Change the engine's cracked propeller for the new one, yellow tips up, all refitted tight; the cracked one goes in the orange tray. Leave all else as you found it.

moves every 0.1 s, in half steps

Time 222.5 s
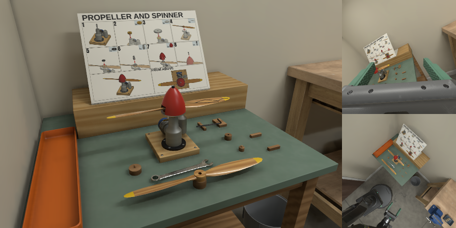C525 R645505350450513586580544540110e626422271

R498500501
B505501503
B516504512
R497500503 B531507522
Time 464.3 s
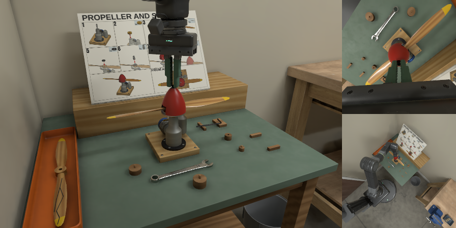C525 R501549403500600500409500543007e547441339

R504500498500612500500
R504500498500612500500
R504500498500612500500
R504500498500612500500
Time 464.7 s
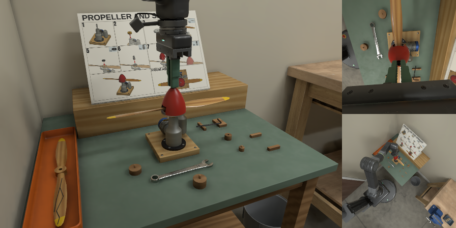C525 R501549403500600500461500592007e547441339

R502500499500612500500
R502500499500612500500
R502498499501604502514
R502498499501564502511
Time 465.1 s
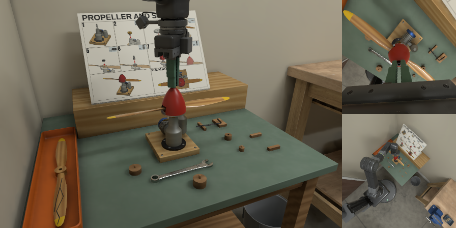C525 R501549403500600500540500592007e547441339

R502498499500524500500
hold
hold
hold
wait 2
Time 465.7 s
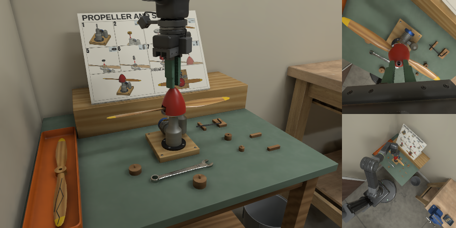C525 R501549403500600500549500587018e547441339

R504500498500454500500
R504500498500408500500
R502498499500388500500
R501498497500388500500
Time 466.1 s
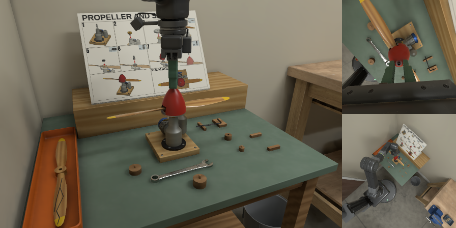C525 R502549403500600500497500600018e547441339

R501498497500388500500
R502498499500388500500
R502498499500388500500
R504498498500388500500
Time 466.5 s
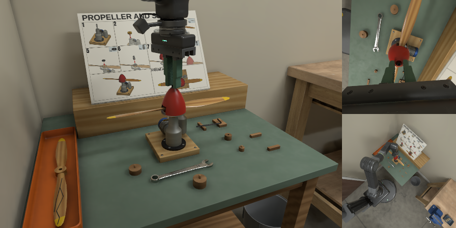C525 R501549403500600500424500565018e547441339

R504498498500388500500
R504498498500388500500
R502500499500388500500
R502498499500388500500
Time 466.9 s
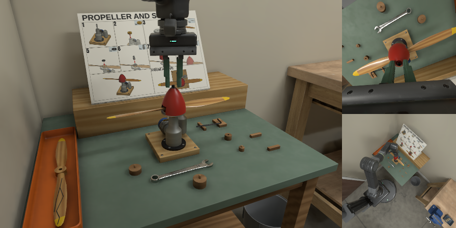C525 R501549403500600500401500488018e547441339

R502498499500390500500
R502498499500390500500
R504498498500388500500
R504498498500388500500
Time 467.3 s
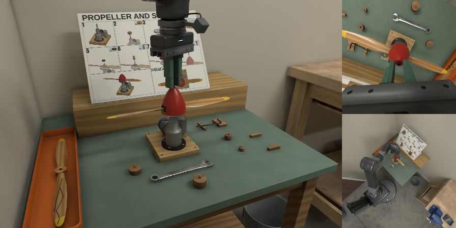C525 R501549403500600500442500419018e547441339

R501498497500388500500
R501500497500388500500
R502500499500388500500
R502498499502388499500
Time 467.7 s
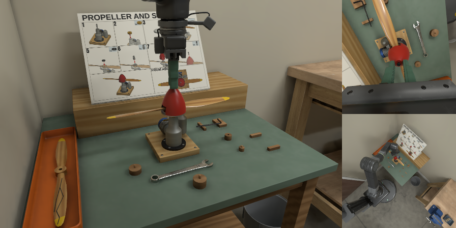C525 R501549403500600500521500402018e547441339

R502498499502388499500
R504498498500388500500
R504498498500388500500
R502498499500388500500
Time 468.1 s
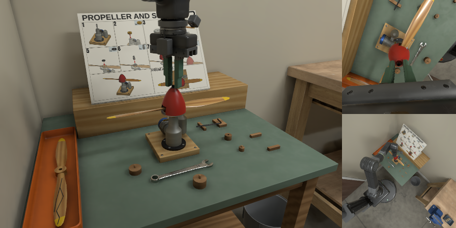C525 R502549403500600500587500450018e547441339

R501498497500388500500
R502498499500388500500
R502498499500388500500
R502498499500396500500
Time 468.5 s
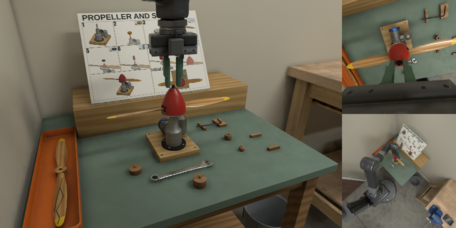C525 R501549403500600500598500521018e547441339

R502498499500436500500
R504498498500476500500
hold
R502498499501500502482
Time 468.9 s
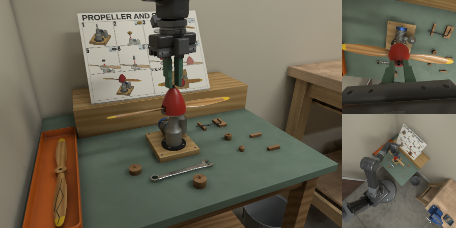C525 R502549403500600500582500557018e547441339

hold
hold
hold
hold
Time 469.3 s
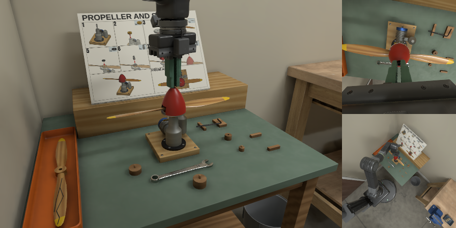C525 R501549403500600500582500557007e547440339

hold
R504500498500508500500
R504500498500546500500
R504500498500588500500
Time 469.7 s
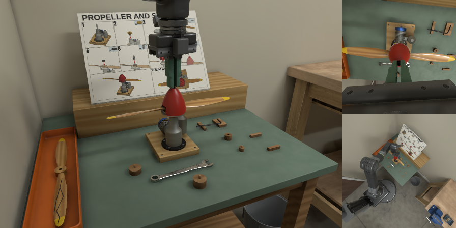C525 R501549403500600500589500545006e547440339

R504500498500608500500
R504500498500612500500
R504500498500612500500
R504500498500612500500
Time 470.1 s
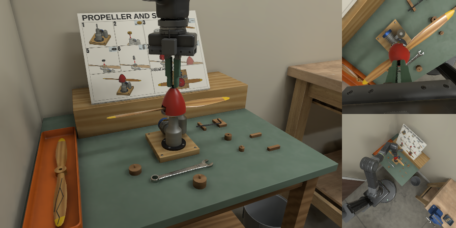C525 R501549403500600501594500465006e547440339

R504500498500612500500
R504500498498612501500
R504500498498612501500
R504500498500612500500
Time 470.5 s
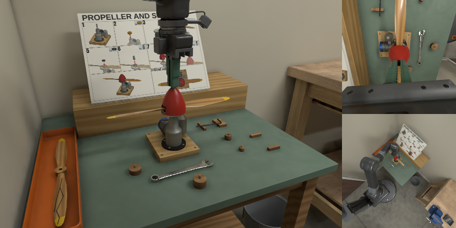C525 R501549403500600500537500407006e547440339

R504500498500612500500
R504500498500612500500
R504500498500612500500
R504500498500610500500
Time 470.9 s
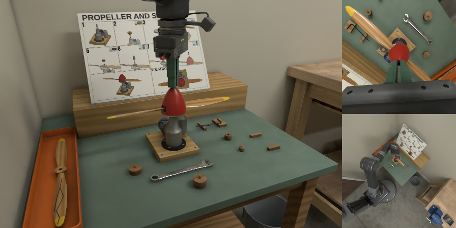C525 R501549403500600501456501410006e547440339

R504500498498610501500
R504500498498612501500
R504500498500612500500
R504500498500612500500
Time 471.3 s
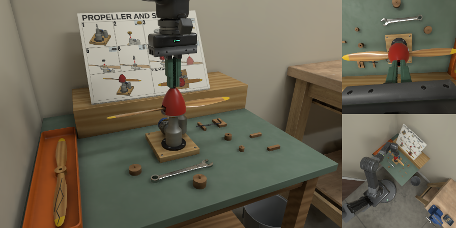C525 R501549403500600500404500471006e547441339

R504500498500612500500
R504500498500612500500
R504500498500612500500
R504500498500612500500
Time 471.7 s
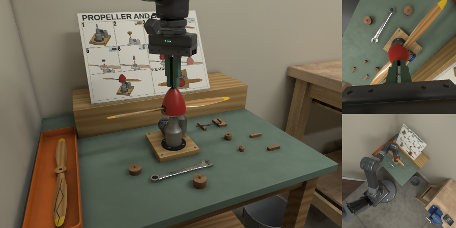C525 R501549403500600500414500551006e547441339

R504500498500612500500
R504500498501612502500
R504500498501612502500
R504500498500612500500
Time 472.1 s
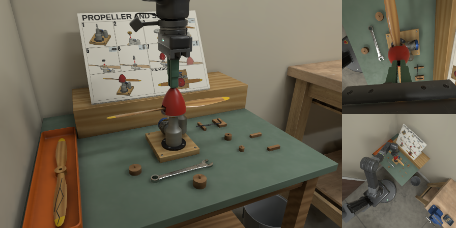C525 R501549403500600500480500598006e547440339

R504500498500612500500
R504500498500604500514
R504500498500566500512
R504500498500524500500
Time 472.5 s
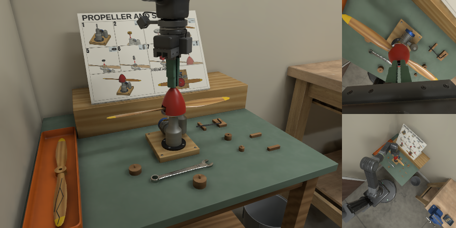C525 R501549403500600500548500588006e547441339

hold
hold
hold
hold
hold
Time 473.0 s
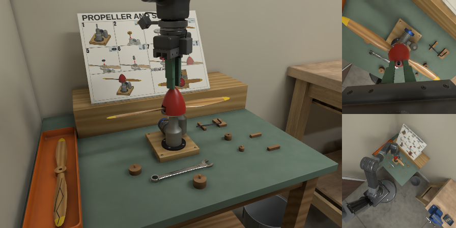C525 R502549403500600500549500587018e547441339

R501498497500454500500
R501498497500408500500
R502498499500390500500
R502498499500388500500
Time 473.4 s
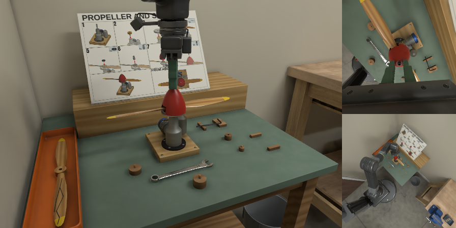C525 R501549402500600500498500600018e547441339

R502498499500388500500
R502498499500388500500
R502498499500388500500
R502500499500388500500
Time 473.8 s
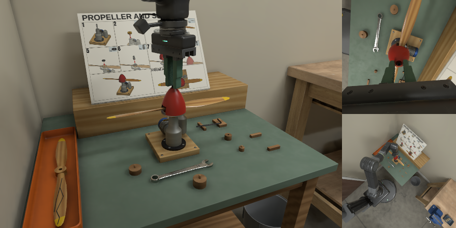C525 R501549403500600500424500565018e547441339

R502498499500388500500
R504498498500388500500
R504498498500388500500
R502498499500388500500
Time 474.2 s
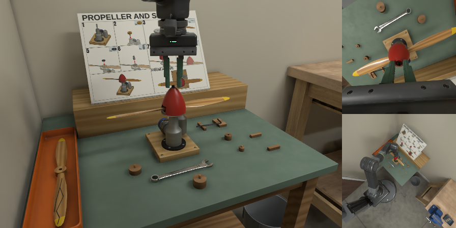C525 R502549403500600500401500488018e547441339

R502498499500388500500
R501498497500388500500
R501498497502388499500
R502498499502388499500
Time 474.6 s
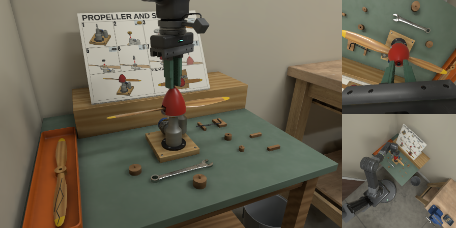C525 R501549403500600500442500418018e547441339

R504500498500390500500
R504500498500390500500
R502498499500388500500
R502498499500388500500
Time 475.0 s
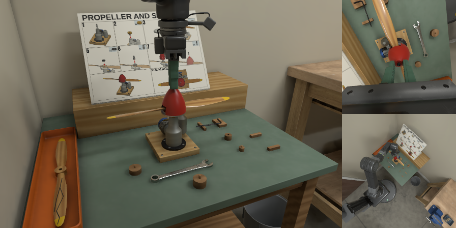C525 R501549403500600500521500402018e547441339

R502498499500388500500
R502498499500388500500
R502498499502388499500
R502498499502388499500
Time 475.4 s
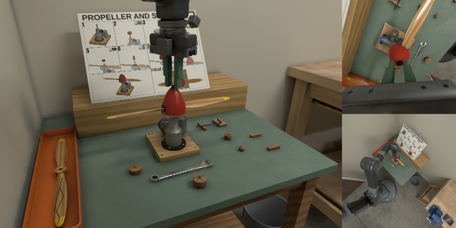C525 R501549403500600500587500450018e547441339

R501498497500388500500
R504498498500388500500
R504498498500388500500
R502498499500396500500
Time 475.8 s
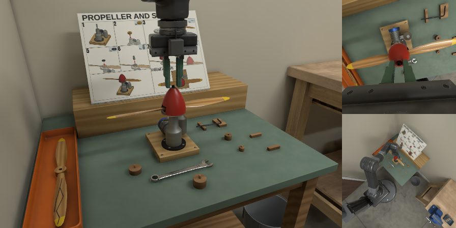C525 R501549403500600500595500531018e547441339

R502498499500434500500
hold
hold
R502498499500500500482
hold
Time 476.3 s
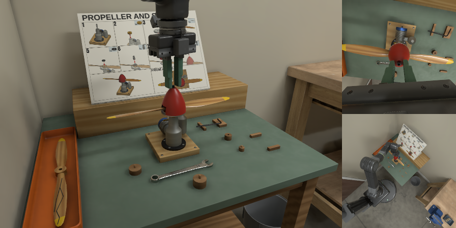C525 R501549403500600500582500557018e547441339

hold
hold
hold
hold
R504500498501508502500
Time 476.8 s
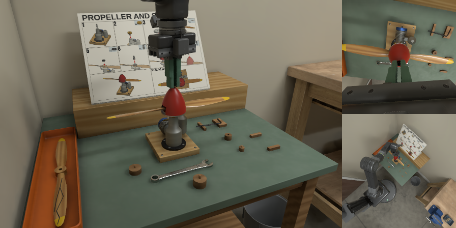C525 R501549403500600500582500557007e547441339

R504500498501546502500
R503500497500588500500
R503500497498608501500
R501500497498612501500
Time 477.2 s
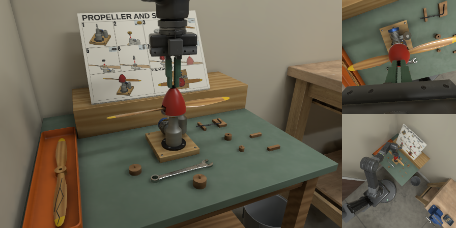C525 R501549403500600500600500506007e547440339

R502500499500612500500
R504500498500612500500
R504500498500612500500
R502500499500612500500
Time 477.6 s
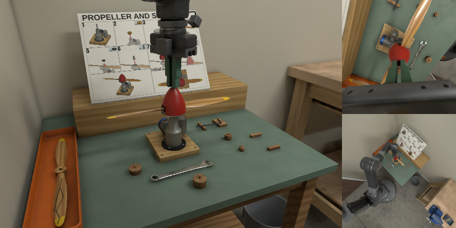C525 R501549403500600500572500430007e547441339

R501500497500612500500
R501500497500612500500
R502500499500610500500
R502500499501610502500
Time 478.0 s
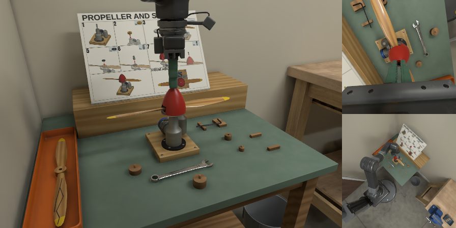C525 R501549403501600500497500400007e547441339

R502500499501612502500
R502500499501612502500
R502500499498612501500
R502500499498612501500
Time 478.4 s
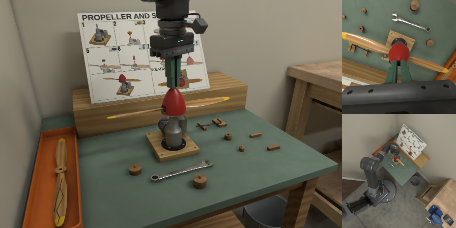C525 R501549403500600500424500435007e547441339

R502500499501612502500
R502500499501612502500
R502500499500612500500
R502500499500612500500
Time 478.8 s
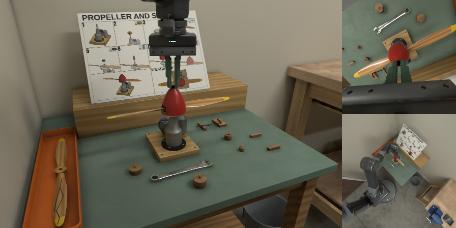C525 R501549403500600500400500502007e547441339

R502500499501612502500
R502500499501612502500
R502500499500612500500
R504500498500612500500
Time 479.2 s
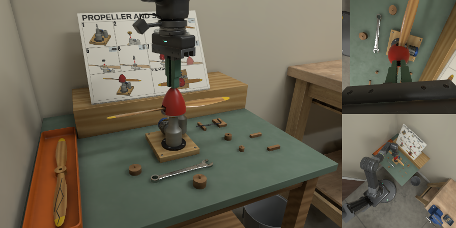C525 R501549403500600500434500575007e547441339

R504500498500612500500
R504500498500612500500
R504500498500612500500
R504500498500604500515
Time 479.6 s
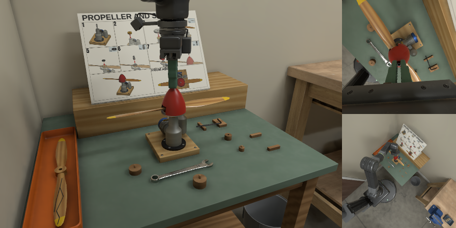C525 R501549403500600500522500598007e547441339

R504500498500566500511
hold
hold
hold
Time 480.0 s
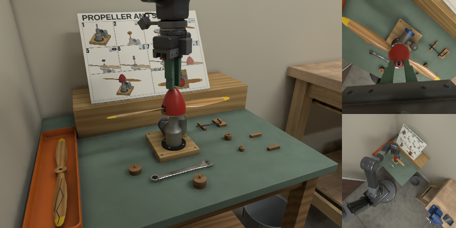C525 R501550403500600500549500587022e547441339

R501496497
hold
R502498499
hold
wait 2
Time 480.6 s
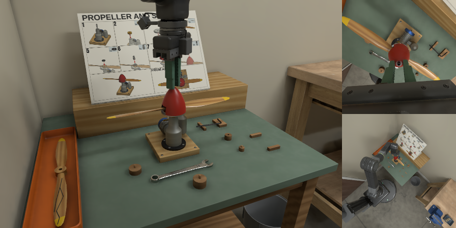C525 R501550403500600500549500587018e547441339

R501498497500454500500
R502498499500408500500
R502498499500390500500
R502498499501388502500
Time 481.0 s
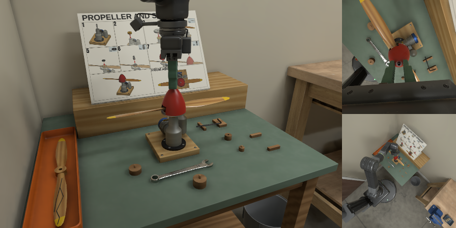C525 R501550403500600500508500600018e547441339

R502498499501388502500
R504498498500388500500
R504498498500388500500
R501498497500388500500
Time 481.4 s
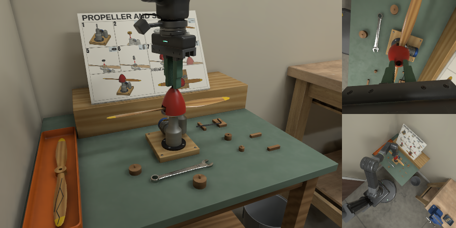C525 R501550403500600500431500573018e547441339

R502498499500390500500
R502500499502388499500
R504500498502388499500
R503498497500388500500
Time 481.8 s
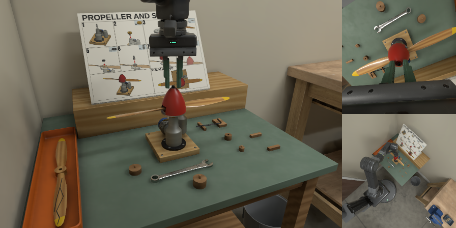C525 R501550403500600501401500488018e547441339

R502498499500388500500
R502498499500388500500
R502498499500388500500
R502498499500388500500
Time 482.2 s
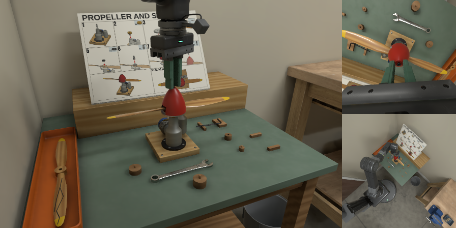C525 R501550403500600500442500418018e547441339

R502498499502390499500
R502498499502390499500
R503498497500388500500
R504498498500388500500
